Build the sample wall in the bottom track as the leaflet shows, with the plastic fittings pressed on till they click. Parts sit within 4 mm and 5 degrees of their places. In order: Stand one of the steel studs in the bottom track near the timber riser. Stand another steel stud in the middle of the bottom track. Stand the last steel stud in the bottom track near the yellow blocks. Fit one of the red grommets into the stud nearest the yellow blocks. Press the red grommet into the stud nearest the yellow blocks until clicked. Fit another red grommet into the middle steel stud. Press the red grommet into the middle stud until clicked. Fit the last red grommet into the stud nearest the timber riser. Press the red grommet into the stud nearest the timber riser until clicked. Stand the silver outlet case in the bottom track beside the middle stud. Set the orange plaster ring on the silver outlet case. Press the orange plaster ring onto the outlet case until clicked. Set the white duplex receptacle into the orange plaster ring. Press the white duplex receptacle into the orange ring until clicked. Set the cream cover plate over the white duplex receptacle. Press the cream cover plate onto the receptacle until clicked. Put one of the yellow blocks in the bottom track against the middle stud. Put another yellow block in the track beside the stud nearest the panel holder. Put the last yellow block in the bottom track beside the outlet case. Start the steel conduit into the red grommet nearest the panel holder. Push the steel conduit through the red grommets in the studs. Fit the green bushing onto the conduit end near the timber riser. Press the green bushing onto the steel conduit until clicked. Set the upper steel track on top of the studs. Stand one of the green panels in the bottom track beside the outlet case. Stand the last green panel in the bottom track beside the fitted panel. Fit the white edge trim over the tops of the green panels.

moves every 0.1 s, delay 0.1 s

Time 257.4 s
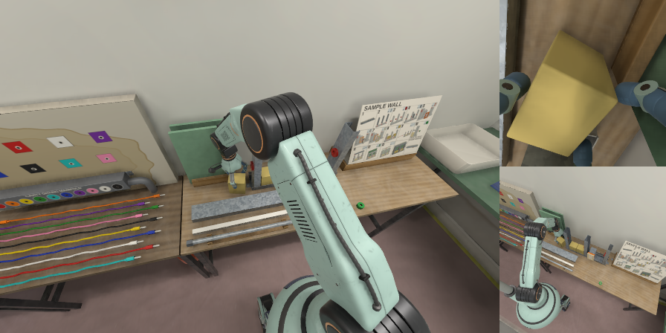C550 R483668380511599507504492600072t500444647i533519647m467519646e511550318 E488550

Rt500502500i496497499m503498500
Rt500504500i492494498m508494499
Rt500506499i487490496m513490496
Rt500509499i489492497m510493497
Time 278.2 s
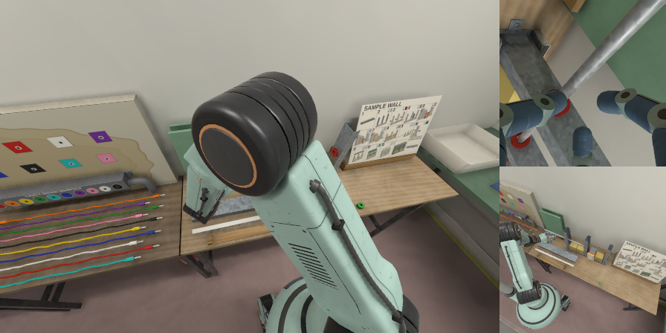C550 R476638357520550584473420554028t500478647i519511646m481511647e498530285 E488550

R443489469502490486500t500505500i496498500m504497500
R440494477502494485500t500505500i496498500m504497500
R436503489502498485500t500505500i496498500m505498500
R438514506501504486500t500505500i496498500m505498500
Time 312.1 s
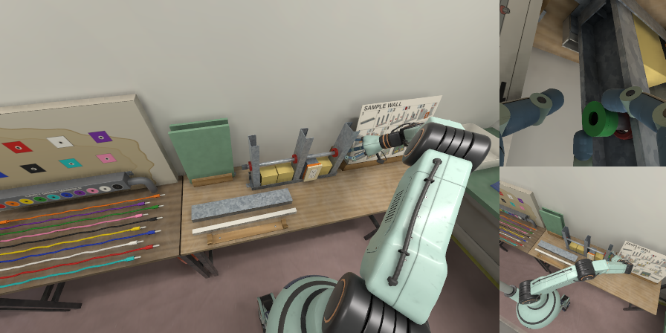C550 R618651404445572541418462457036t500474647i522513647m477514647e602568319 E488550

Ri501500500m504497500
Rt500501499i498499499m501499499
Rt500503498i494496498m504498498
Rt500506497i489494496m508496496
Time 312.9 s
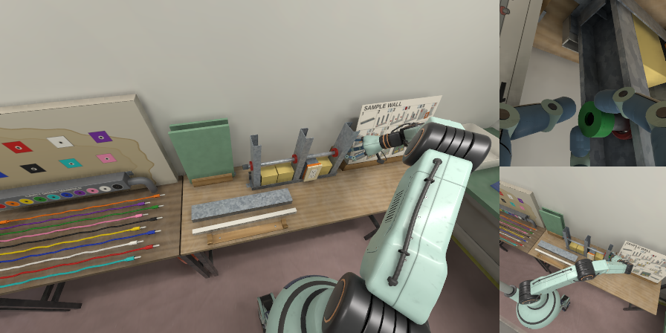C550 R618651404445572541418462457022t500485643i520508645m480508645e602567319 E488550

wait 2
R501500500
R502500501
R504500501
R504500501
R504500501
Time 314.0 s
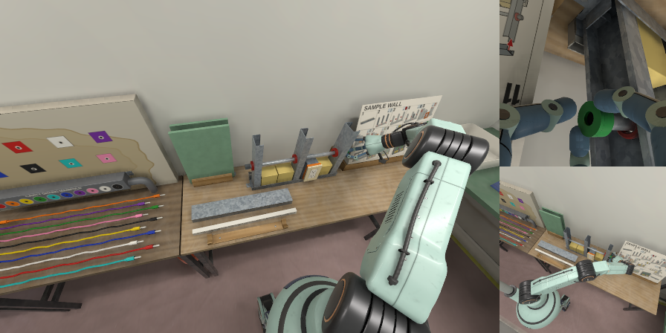C550 R621651405445572541418462457022t500485643i520508645m481508645e604570319 E488550

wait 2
Rt500499500
Rt500497501i493499497m506500498
Rt500492503i499503500m501503501
Rt500490503i503505501m497505502
R501501501t500491502i503505501m497506501
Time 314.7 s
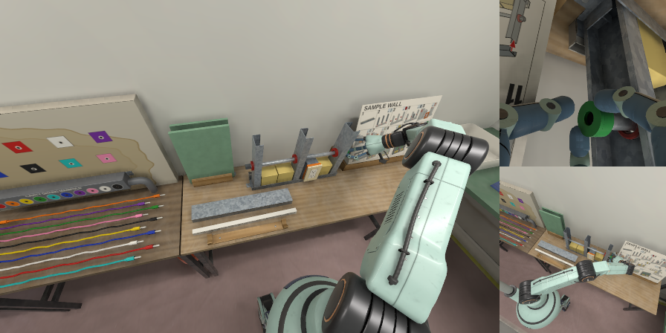C550 R621651405445572541418462457027t500480645i521509646m480509645e604570319 E488550

Rt500495501i502504501m497505501
R500500500t500495501i504504501m496503501
Ri503502500m497501500
Ri502501500
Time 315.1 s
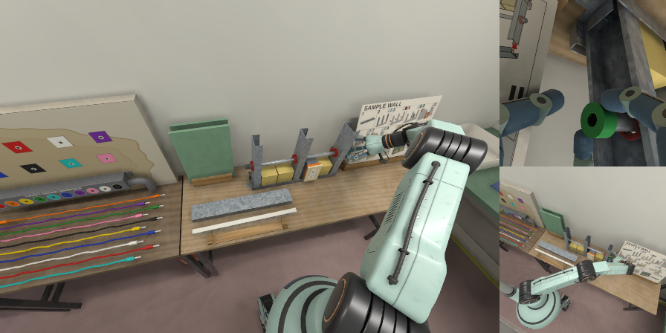C550 R621652405445572541418462457038t500473646i523514647m477514647e604571319 E488550

hold
Rt500497500i502501500m497502500
hold
Ri502501500
hold
R502499499
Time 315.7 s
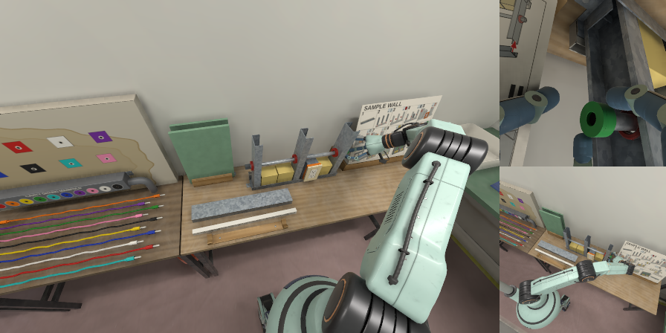C550 R621651405445572541418462457046t500469647i527516647m473516647e604570319 E488550

R507493493
R512487487
R515484484
R513485486
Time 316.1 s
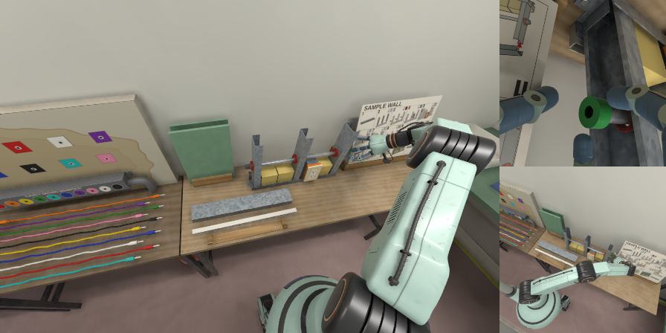C550 R625648401445572541418462457048t500468647i527516647m472516647e606567316 E488550

R507491492
R503497497
hold
hold
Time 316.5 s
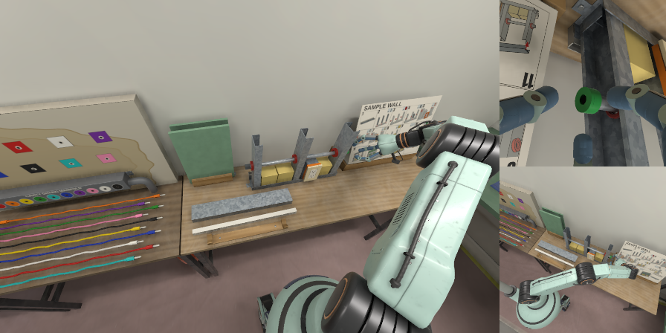C550 R628644398445572541418462457048t500468647i527516647m472516647e606565314 E488550

R503497486
R506492471
R505487458500502501500
R497486454499506504500t500494500i505503500m495503500
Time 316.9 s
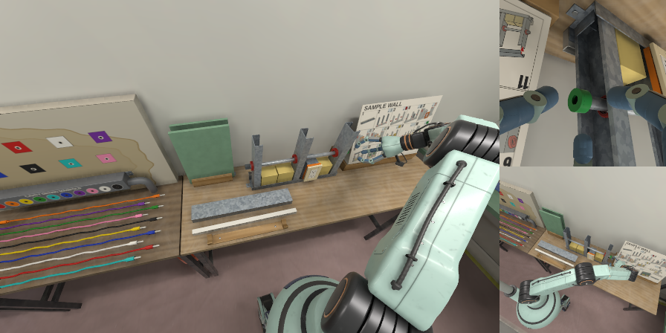C550 R629642389445572542418462457048t500468647i527516647m472516647e606556309 E488550

R477484456498516508500t500482500i515509500m485509500
R457485462496525511500t500472500i525514500m475514500
R447490466493532512500t500476500i522513500m478513500
R445497469491535511500
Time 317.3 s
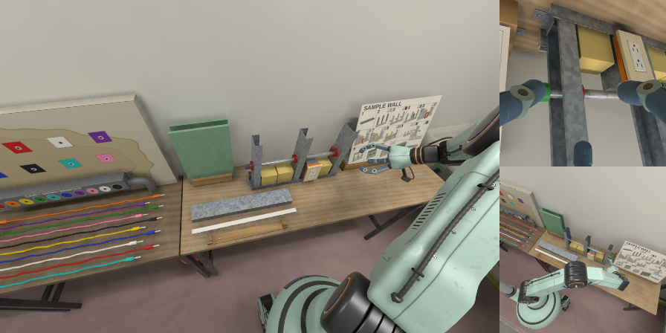C550 R617636372450567555415450483089t500446647i545526648m455526647e595533297 E488550

R446506467488536509500
R446514464486534508500
R446520463484530505500m499500500
R446523468482525503500
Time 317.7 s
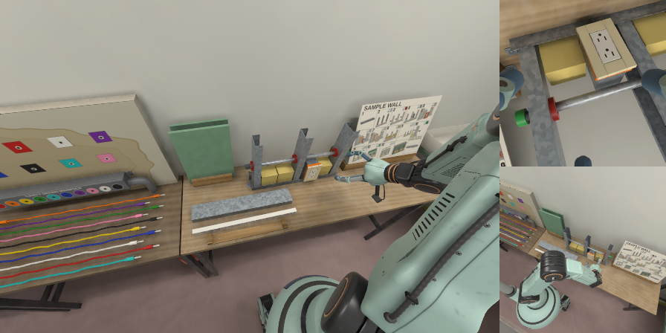C550 R598638360470571564425441529109t500438647i554531647m446532647e580521289 E488550

R443523489483520500500
R440522508484516497500
R438520509486510497500
R434519499487505498500
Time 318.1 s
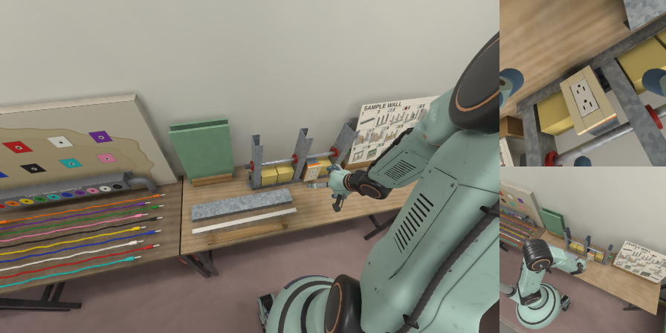C550 R570649355491586550442455567109t500437647i554532647m445531647e558517291 E488550

R435518487487503499500
R438518478486503498500
R445519470485504497500
R450519466485506497500
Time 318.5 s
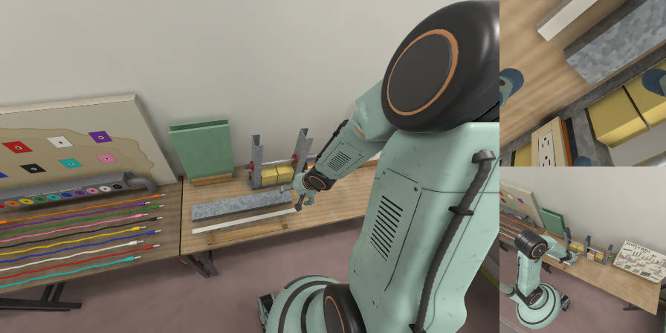C550 R546656350495594535445469577109t500437647i554532647m445531647e547518294 E488550

R447518478486509497500
R443517496487512497500
R438516513489514499500
R439513525492515502500
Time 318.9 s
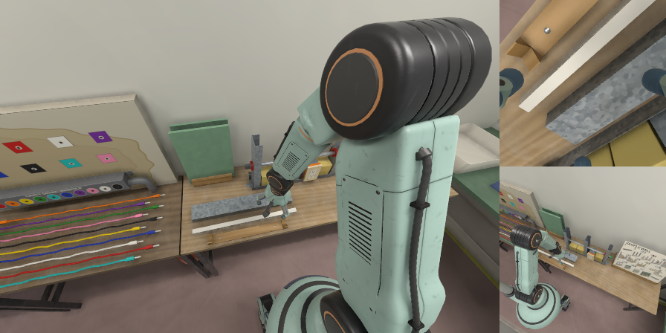C550 R519664342505599512458491590109t500437647i554532647m445531647e529525301 E488550

R444511528494515504500
R451509527495513504500
R463506522497509504500
R476503516498506503500
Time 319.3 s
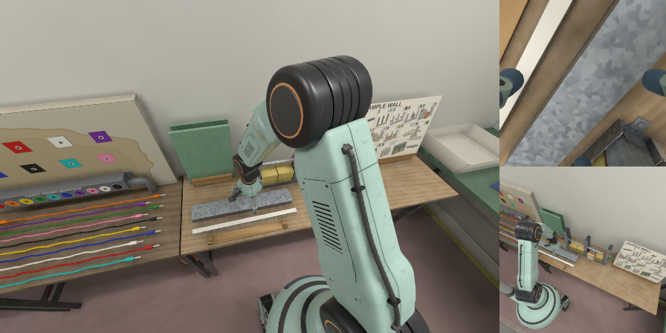C550 R498668351503600503476498597109t500437647i554532647m445531647e520533308 E488550

R489501509
R497501504500501502500
hold
hold
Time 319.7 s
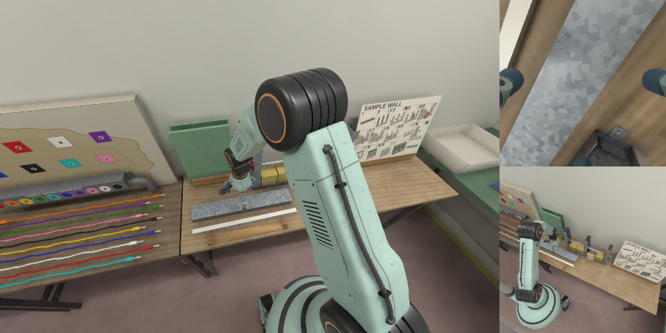C550 R491669356499600500481500598109t500437647i554532647m445531647e518537310 E488550

hold
hold
R500507500
R500515500
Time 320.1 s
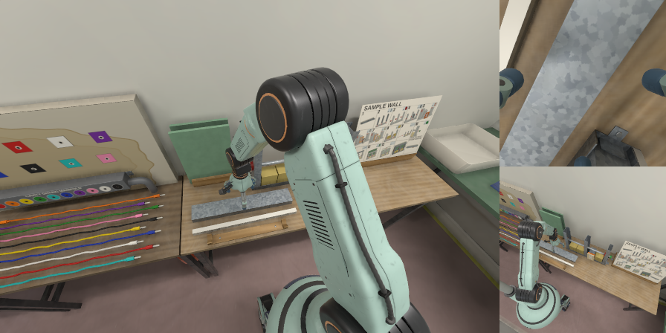C550 R491670356499600501481499598109t500437647i554532647m445531647e517538311 E488550

R500519501
R500518501
R500516500501500500500
R500514499
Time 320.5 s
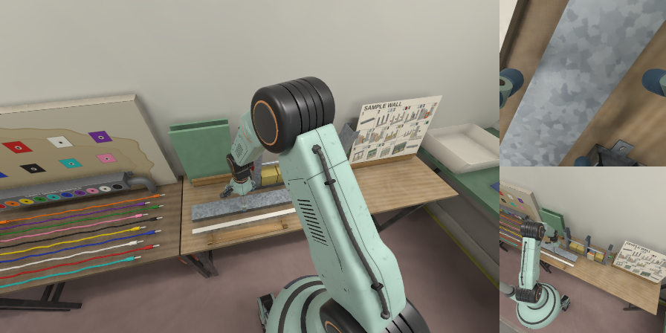C550 R491677356499600501481499598109t500437647i554532647m445531647e516541314 E488550

R499510500
R500507500t500506500i496497500m505497500
R500504500t500512500i491494500m510494500
Ri491494500m510494500
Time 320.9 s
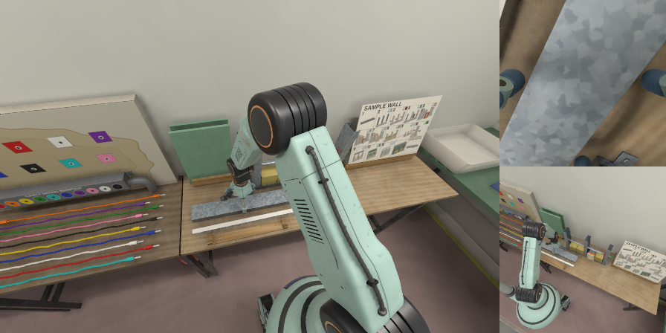C550 R491682356499600501481499598100t500442647i550529647m450529647e514545316 E488550

Rt500496500i490494500m510494500
Rt500496500i499500500m501500500
Rt500510499i485491498m515491498
Rt500527497i470482492m530482492
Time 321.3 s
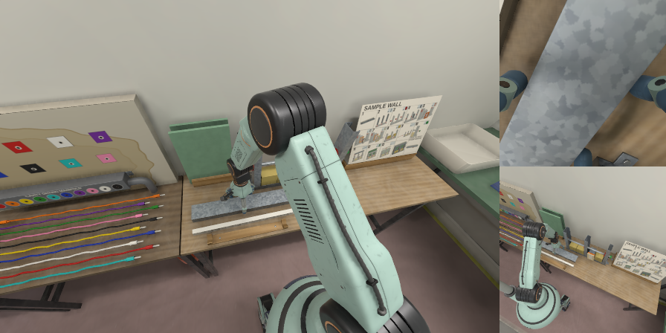C550 R491682356499600501481499598088t500442647i543525647m458525647e514545316 E488550

Rt500539492i458475482m542475482
R500500500t500538492i468476485m532476485
Rt500546487i477474486m523474486
Rt500538492i496477496m506476495
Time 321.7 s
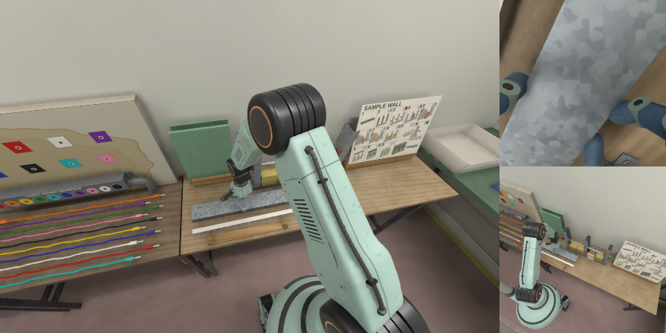C550 R491682356499600501481499598059t500444647i517522641m482522642e514545316 E488550

Rt500531495i507480500m496479499
Rt500523497i514484502m488483501
Rt500519498i515488502m487487501
Rt500528496i512487501m489486501
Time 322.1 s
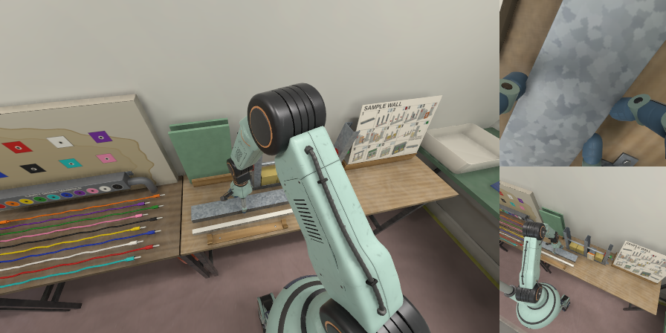C550 R491682356499600501481499598063t500442646i522522644m479522644e514545316 E488550

Rt500540492i497478495m502477495
Rt500550486i481471487m517471488
Rt500548487m517470487
Rt500544489i484471487m515470487
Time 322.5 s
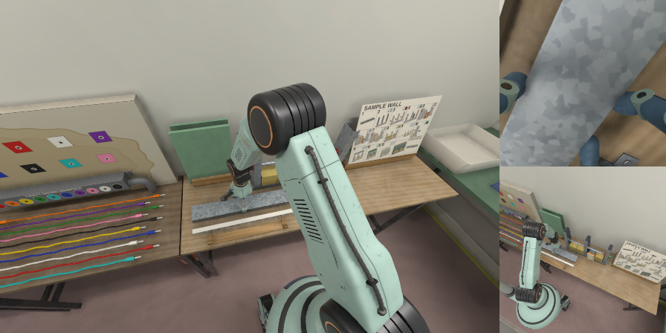C550 R491682356499600501481499598065t500443646i525521645m476521644e514545316 E488550

Ri485471488m513470488
hold
Ri487470488m511470488
hold
R500497500i489470488m510469489
R500487500
R501473500i490470489m508469489
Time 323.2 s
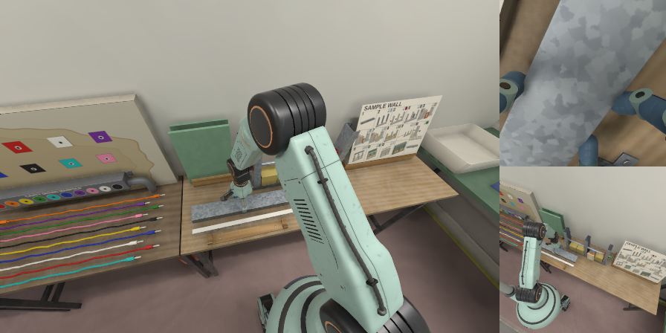C550 R491681356499600501481499598065t500441646i525520645m476520644e514545316 E488550

R503462500
R507456501
R518454503500500500500
R529453506501500500500
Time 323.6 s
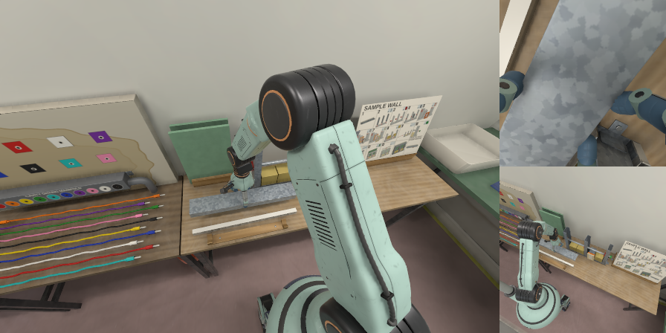C550 R495663356499600502481498598065t500441646i525519645m476519644e522532307 E488550

R535453506502500500500
R537453507502500500500
R537453507502500500500
R536454508
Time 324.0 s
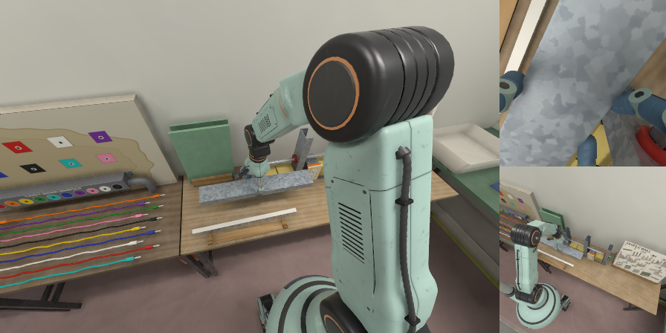C550 R508645359498600505481494598065t500441646i525519645m475519644e531523299 E488550

R536454507501500500500
R537454507502500500500
R537453508502500499500
R536454508502500499500
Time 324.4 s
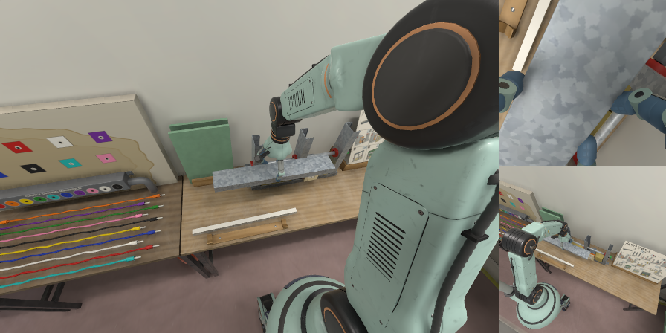C550 R526623362498600509481491598065t500441646i525519645m475519644e542514285 E488550

R537453509502500500500
R537454511502501500500
R535463517502500500500
R531473525502500500500
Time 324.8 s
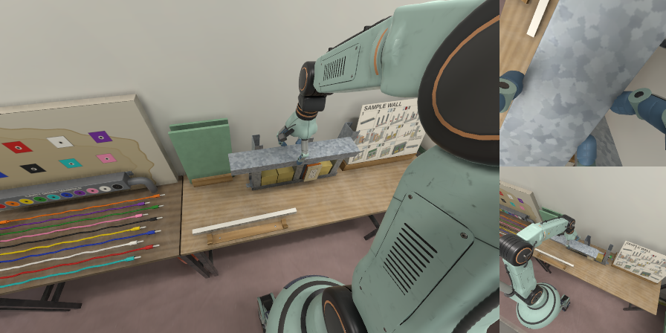C550 R542605367497599512481487597065t500440646i525519645m475519644e547511279 E488550

R527483532
R522491535501500499500
R520495537502500500500
R518496535
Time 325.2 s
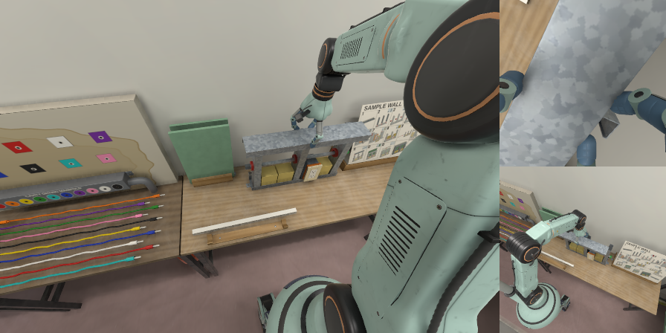C550 R552600380497599514481486597065t500440646i525519645m475519644e549514286 E488550

R515497529502500500500
R511498522
R505498511
R501498503
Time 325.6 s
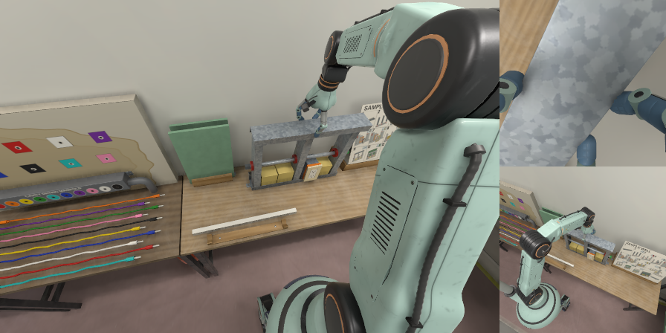C550 R558600392496599516481484597065t500440646i525519645m475519644e552520297 E488550

hold
hold
hold
hold
R499505502
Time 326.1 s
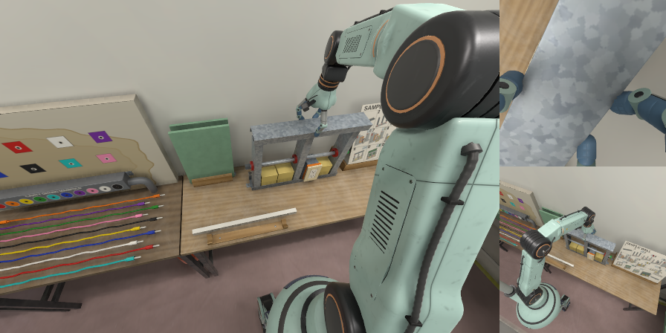C550 R558600392497599516481483597065t500440646i525519645m475519644e552519297 E488550

R498511505
R498512506
R499509506
R499505505499500499500
